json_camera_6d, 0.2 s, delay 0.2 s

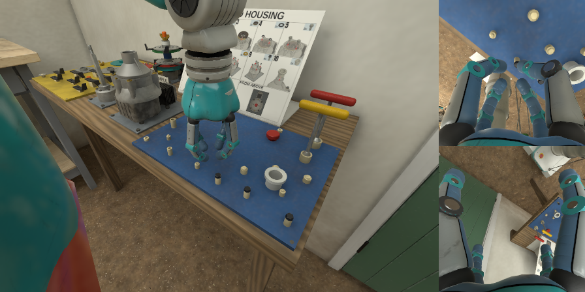R 394 -132 -178, 0 79 61, -68 -45 58, 126, tips 0 -73 123, 72 0 123, 0 72 123, -72 0 123. L -13 6 334, 0 79 61, 62 -48 62, 23, tips 0 18 123, 17 0 123, 0 -18 124, -17 0 123. Base. Head 47 37. Camera 1088, 0 -79 -61
{"right": {"position": [0.394, -0.132, -0.178], "rotation": [-0.733, 0.413, -0.540, -0.680, -0.446, 0.582], "gripper": 0.126, "thumb": [0.000, -0.073, 0.123], "index": [0.072, 0.000, 0.123], "middle": [0.000, 0.072, 0.123], "ring": [-0.072, 0.000, 0.123]}, "left": {"position": [-0.013, 0.006, 0.334], "rotation": [-0.782, -0.381, 0.493, 0.623, -0.481, 0.617], "gripper": 0.023, "thumb": [0.000, 0.018, 0.123], "index": [0.017, 0.000, 0.123], "middle": [0.000, -0.018, 0.124], "ring": [-0.017, 0.000, 0.123]}, "base": [0.000, 0.000, 0.000], "head": [0.823, 0.653]}

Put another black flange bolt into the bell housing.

{"right": {"position": [0.393, -0.132, -0.178], "rotation": [-0.733, 0.413, -0.540, -0.680, -0.446, 0.582], "gripper": 0.126, "thumb": [0.000, -0.073, 0.123], "index": [0.072, 0.000, 0.123], "middle": [0.000, 0.072, 0.123], "ring": [-0.072, 0.000, 0.123]}, "left": {"position": [-0.002, 0.018, 0.330], "rotation": [-0.782, -0.380, 0.495, 0.624, -0.483, 0.614], "gripper": 0.023, "thumb": [0.000, 0.018, 0.123], "index": [0.018, 0.000, 0.123], "middle": [0.000, -0.019, 0.123], "ring": [-0.017, 0.000, 0.123]}, "base": [0.000, 0.000, 0.000], "head": [0.822, 0.652]}
